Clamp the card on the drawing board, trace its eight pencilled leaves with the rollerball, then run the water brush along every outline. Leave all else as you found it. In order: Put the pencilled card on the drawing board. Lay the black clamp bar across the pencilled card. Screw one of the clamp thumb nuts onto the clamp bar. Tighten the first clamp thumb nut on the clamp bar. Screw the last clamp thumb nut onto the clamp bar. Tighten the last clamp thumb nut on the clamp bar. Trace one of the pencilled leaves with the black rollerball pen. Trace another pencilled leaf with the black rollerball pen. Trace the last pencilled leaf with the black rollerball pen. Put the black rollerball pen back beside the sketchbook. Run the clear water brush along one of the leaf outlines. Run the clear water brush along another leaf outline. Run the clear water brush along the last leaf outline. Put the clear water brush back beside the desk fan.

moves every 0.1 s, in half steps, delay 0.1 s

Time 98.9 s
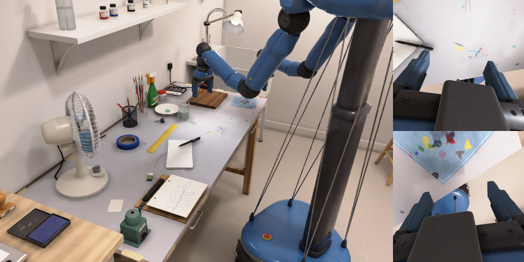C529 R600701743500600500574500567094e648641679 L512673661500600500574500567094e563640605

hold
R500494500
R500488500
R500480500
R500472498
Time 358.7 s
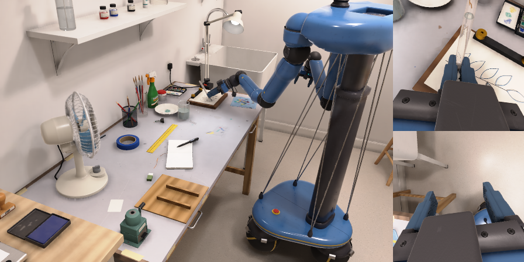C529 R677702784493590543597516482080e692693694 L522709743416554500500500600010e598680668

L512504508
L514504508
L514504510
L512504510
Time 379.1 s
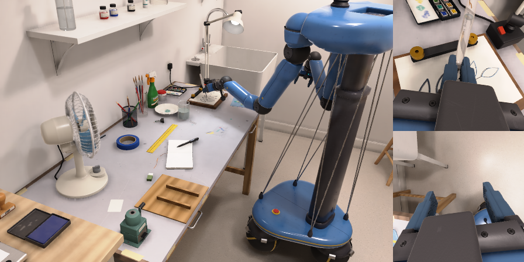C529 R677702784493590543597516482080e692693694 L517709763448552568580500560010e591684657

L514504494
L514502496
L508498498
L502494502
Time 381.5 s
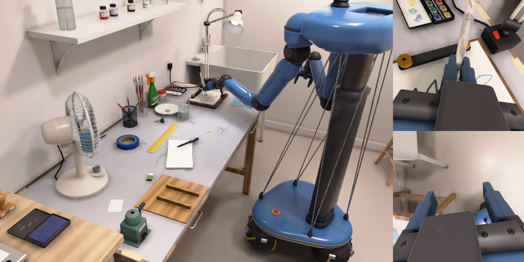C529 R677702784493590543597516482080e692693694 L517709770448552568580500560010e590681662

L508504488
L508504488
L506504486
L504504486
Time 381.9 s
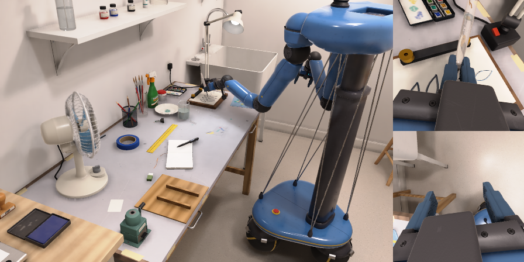C529 R677702784493590543597516482080e692693694 L519709767448552568580500560010e591683660

L502504486
L502504486
L502504486
L500504484
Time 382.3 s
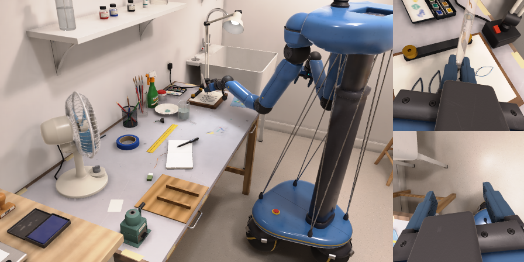C529 R677702784493590543597516482080e692693694 L519709765448552568580500560010e592684658

L500504484
L500502486
L500498492
L498494500
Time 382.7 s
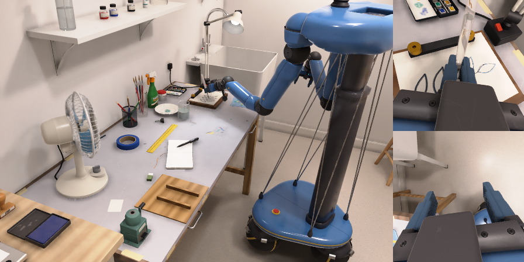C529 R677702784493590543597516482080e692693694 L519709762449552568580500560010e593685656

L495492518
L493492538
L490496558
L486498570
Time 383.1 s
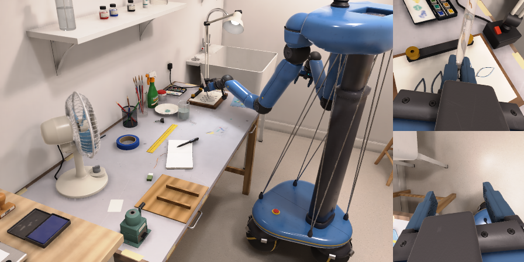C529 R677702784493590543597516482080e692693694 L518708766449552568580500560010e591683659

L488500564
L491500548
L497500524
L500498506
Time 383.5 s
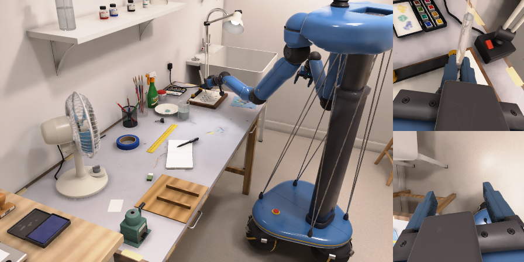C529 R677702785493590543597516482080e692693694 L515708780448552568580500561010e586675671

hold
hold
L500502500
L498506500
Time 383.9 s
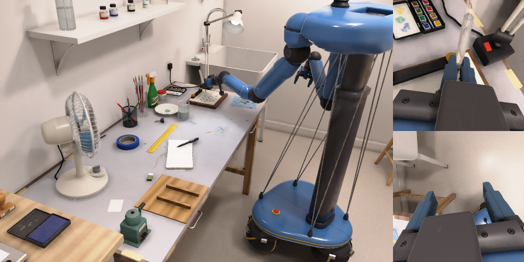C529 R677702784493590543597516482080e692693694 L515707781449552568580500560010e586674672

L498506500
L500504498
L502502494
L502502490
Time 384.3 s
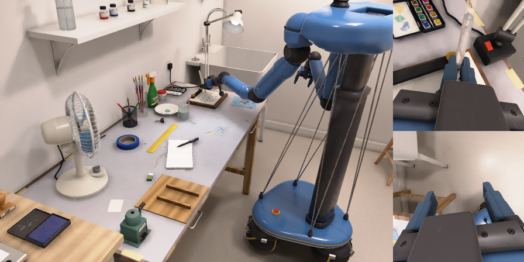C529 R677702784493590543597516482080e692693694 L515709781449552568580500560010e586674672

L500504488
L500504486
L500504484
L502504486
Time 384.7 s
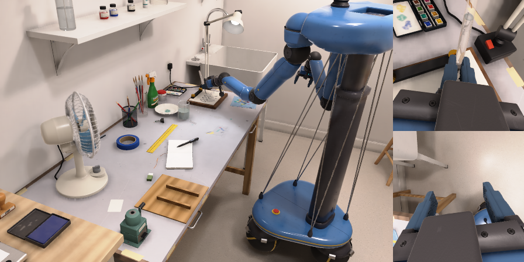C529 R677702784493590543597516482080e692693694 L515709779448552568580500560010e586676670

L502504486
L502504484
L504504484
L506504486
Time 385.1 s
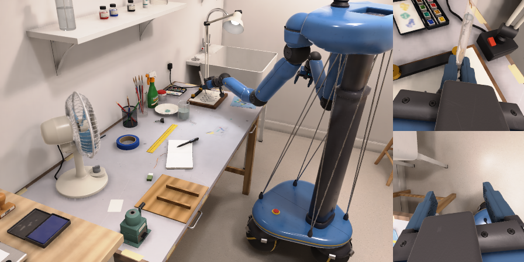C529 R677702784493590543597516482080e692693694 L516709776448552568580500560010e587678667

L508504486
L508504488
L510504488
L510504490
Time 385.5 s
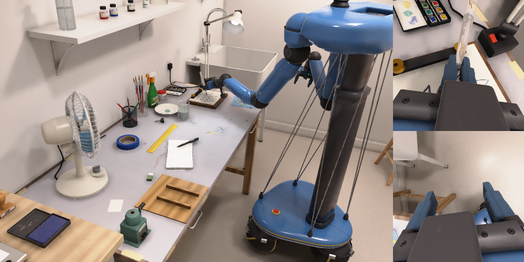C529 R677702784493590543597516482080e692693694 L517709773448551568580500560010e589680665

L512504492
L512504492
L512504492
L514504494
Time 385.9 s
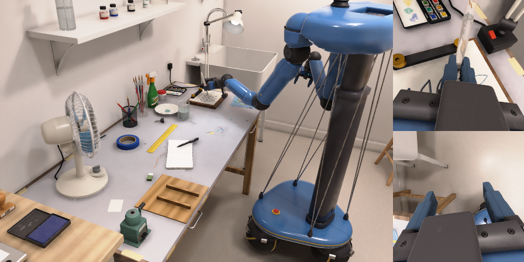C529 R677702784493590543597516482080e692693694 L519709772448551568580500560010e590681663

L514504494
L512502496
L508498498
L502494502
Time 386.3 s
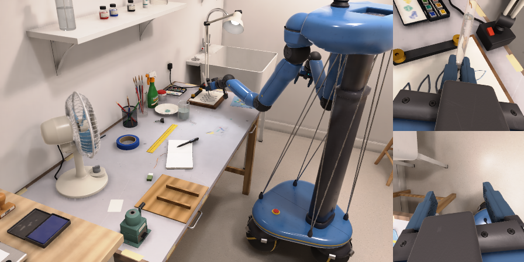C529 R677702784493590543597516482080e692693694 L521709770448552568580500560010e592682661

L489490520
L477492539
L471496545
L473502543
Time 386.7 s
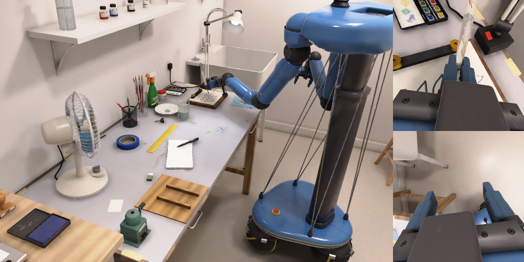C529 R677702784493590543597516482080e692693694 L519707775448552568580500560010e589679666

L485504526
L496504508
L500504498
L500504498
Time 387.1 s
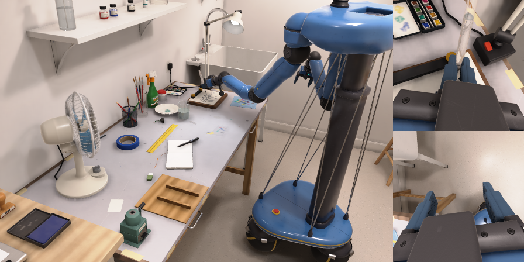C529 R677702785493590543597516482080e692693694 L515708781449552568580500560010e586674672

L504504496
L510504496
L512504494
L512504494
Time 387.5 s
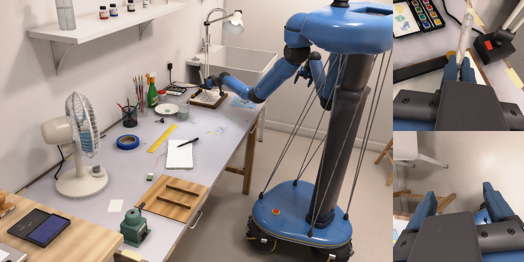C529 R677702784493590543597516482080e692693694 L516709780448552568580500560010e586675671

L514504492
L514504492
L512504492
L512504490
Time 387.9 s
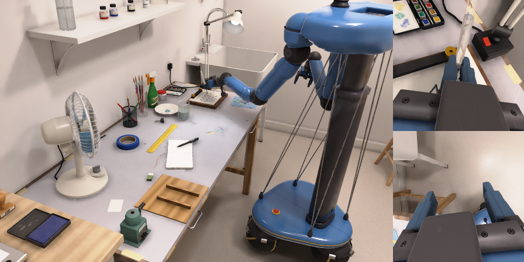C529 R677702784493590543597516482080e692693694 L518709779448551568580500560010e588677669

L512504490
L510504488
L510504488
L508504486
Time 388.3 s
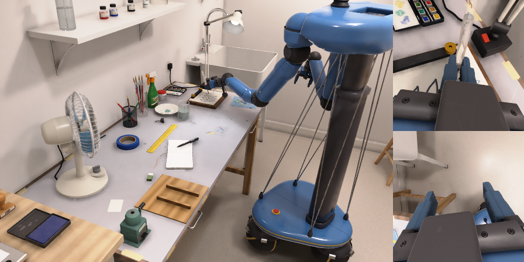C529 R677702784493590543597516482080e692693694 L520709777448552568580500560010e590679667

L506504486
L504504486
L502504486
L502504484
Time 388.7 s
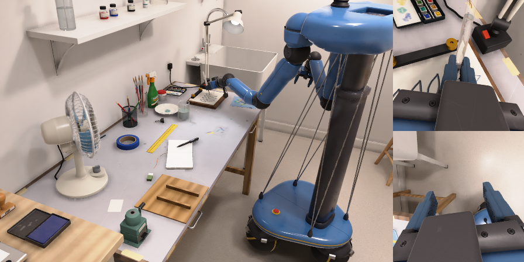C529 R677702784493590543597516482080e692693694 L521709775448552568580500560010e591680665

L500504484
L500504486
L500504486
L498502486
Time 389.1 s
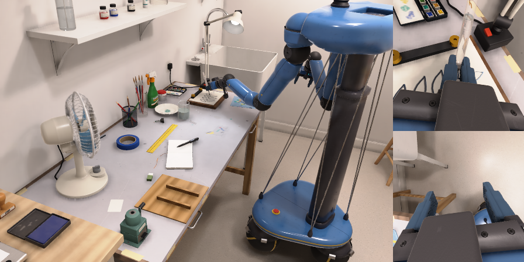C529 R677702784493590543597516482080e692693694 L522709772448552568580500560010e591682663

L498498490
L500494496498502500500
L504490506500508500500
L508492514500516500500
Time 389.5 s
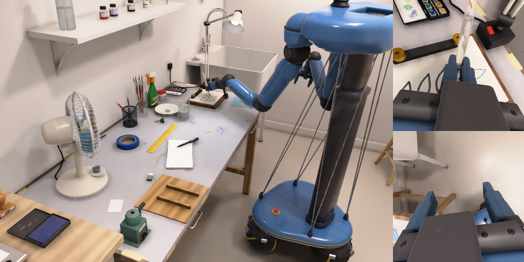C529 R677702784493590543597516482080e692693694 L521708770449552568580500560010e592682661

L511494520500520500500
L511496522500522500500
L513496522500526500500
L515496524500528500500
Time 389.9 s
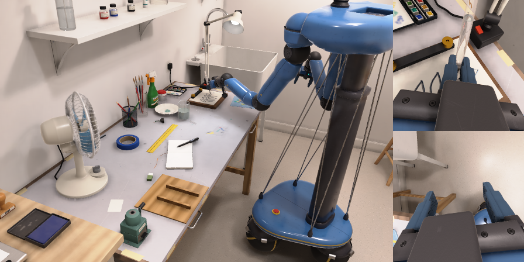C529 R677702784493590543597516482080e692693694 L523707774459552575588500548010e590681662

L517498526500530500500
L517498528500532500500
L517498528500532500500
L517500528500532500500
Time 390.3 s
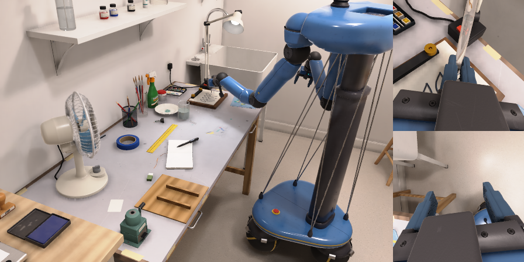C529 R677702784493590543597516482080e692693694 L527707780477552582596500527010e585678666

L517502524500530500500
L517500522500528500500
L517500520500526500500
L513502518500524500500
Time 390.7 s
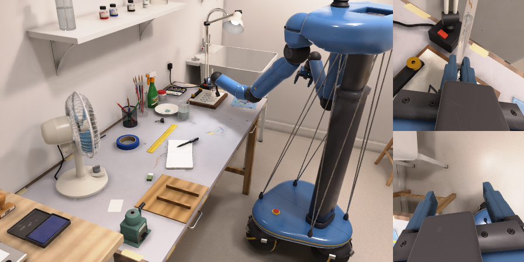C529 R677702784493590543597516482080e692693694 L531707785496552585600500504010e580672671

L510502516500522500500
L510502514498518500500
L506500508498510500500
hold
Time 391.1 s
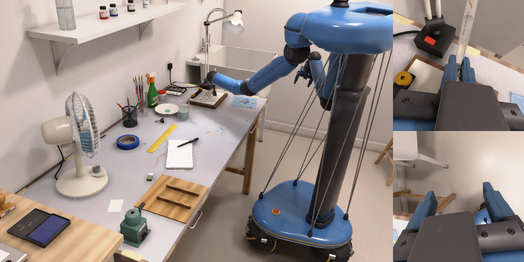C529 R677702784493590543597516482080e692693694 L533707789510553584599500488010e575666676

hold
hold
L500504498
L500506498
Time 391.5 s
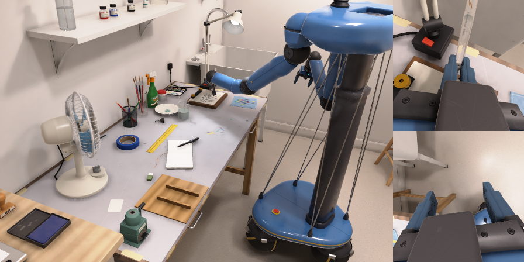C529 R677702784493590543597516482080e692693694 L533707789511553584599500486010e574665677

L500506498
L500506498
L496504496
L492502494
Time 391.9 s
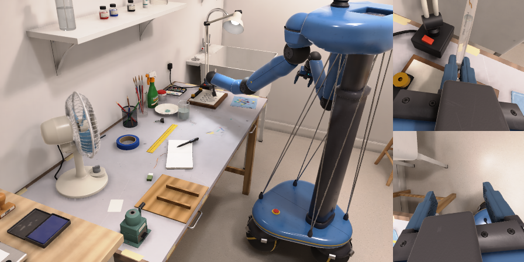C529 R677702784493590543597516482080e692693694 L533709789511553584599500487010e574665677

L490502492
L490502490
L492502490
L492502490
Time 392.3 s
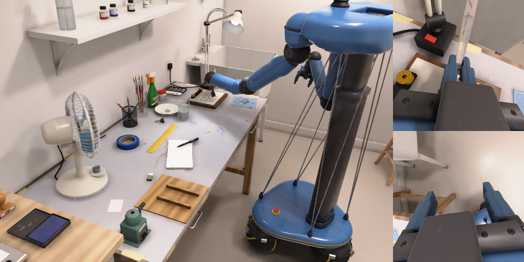C529 R677702784493590543597516482080e692693694 L532709788512553584599500486010e573665676

L490502488
L490504488
L492504488
L492504486
